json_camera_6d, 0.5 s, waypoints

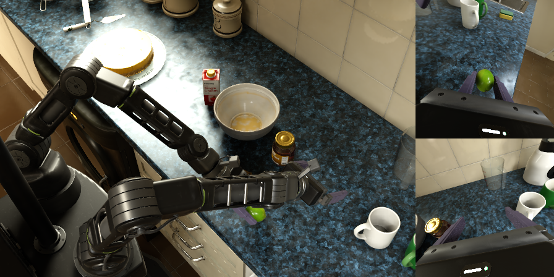R 313 111 1342, 65 -1 76, 61 60 -51, 110. L 135 208 1406, 67 70 25, -52 68 -51, 45. Camera 1281, -5 -62 -78
{"right": {"position": [0.313, 0.111, 1.342], "rotation": [0.453, -0.797, -0.399, 0.611, 0.603, -0.512], "gripper": 0.110}, "left": {"position": [0.135, 0.208, 1.406], "rotation": [0.528, -0.214, -0.822, -0.520, 0.683, -0.512], "gripper": 0.045}}

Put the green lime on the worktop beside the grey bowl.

{"right": {"position": [0.313, 0.111, 1.342], "rotation": [0.453, -0.797, -0.399, 0.611, 0.603, -0.512], "gripper": 0.110}, "left": {"position": [0.134, 0.197, 1.392], "rotation": [0.528, -0.214, -0.822, -0.521, 0.683, -0.512], "gripper": 0.039}}
